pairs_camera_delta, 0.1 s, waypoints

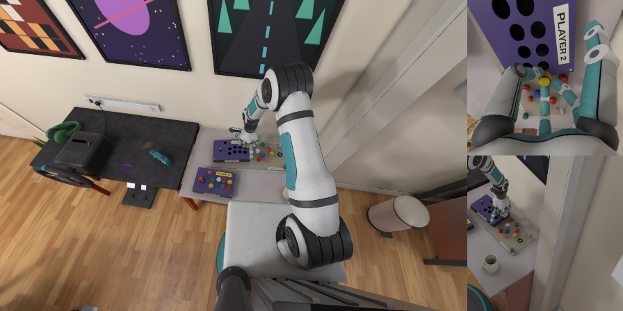R 83 -64 1058, 0 48 88, 89 -39 21, 21, tips 0 -18 146, 90 -29 145, 10 15 146, -11 15 146, -90 -29 145. Camera 970, 0 -48 -87

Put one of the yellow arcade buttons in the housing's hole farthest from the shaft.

position x=-10 y=+2 z=+2 rotation rx=+0.1 ry=-0.3 rz=+0.0 grip=-15 thumb thumb_x=+0 thumb_y=+9 thumb_z=-5 index index_x=+0 index_y=+0 index_z=+0 middle middle_x=-4 middle_y=-6 middle_z=-3 ring ring_x=+5 ring_y=-7 ring_z=-4 little little_x=+0 little_y=+0 little_z=+0
